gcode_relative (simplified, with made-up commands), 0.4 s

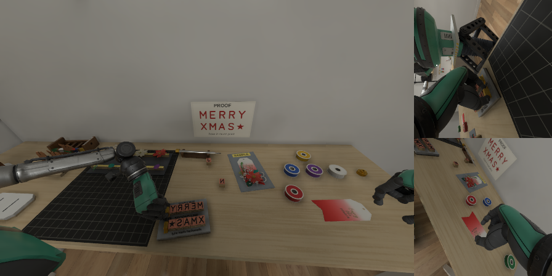R 423 -328 138, 1 0 -100, 70 71 1, 18, tips 15 24 124, 16 70 126, 6 44 74, -10 40 66, -22 39 60. L 316 238 30, 25 -52 -82, 91 40 2, 8, tips 15 -31 124, 15 -62 125, 6 -45 63, -10 -43 56, -22 -42 51. Base. Head 17 29. Camera 139 27 471, 78 26 -57, 29 -96 -3

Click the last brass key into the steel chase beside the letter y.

T1 G91 G1 X0.0 Y0.0 Z0.0 A0.0 B0.0 C0.0 S18.3
T2 G91 G1 X0.0 Y0.0 Z0.0 A0.0 B0.0 C0.0 S13.2
T2 M100 (thumb) -0.2 6.4 0.6
T2 M100 (index) -0.1 -6.3 0.7
T2 M100 (middle) 0.0 0.0 1.0
